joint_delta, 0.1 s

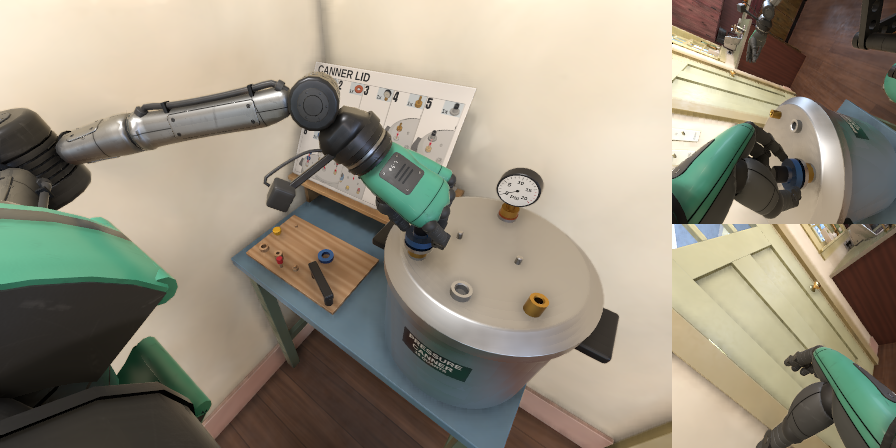R joints -35 0 41 140 31 -20 78, 365 -452 282, 96 22 -16, 23 -97 6, 96, tips 15 -12 123, 21 106 124, 4 106 125, -13 107 122, -28 104 102. L joints 83 80 -71 132 105 -53 -57, 407 154 308, 42 -5 -90, 11 99 0, 23, tips 15 -20 124, 15 -71 125, 6 -45 63, -10 -42 56, -22 -42 51. Torso joints 249. Base. Head 38 38. Camera 120 53 606, 55 48 -68, 61 -79 -7

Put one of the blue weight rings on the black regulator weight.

L496501498502495505500485t501485497i501514496m500500501r500500500l500500500 B500500500
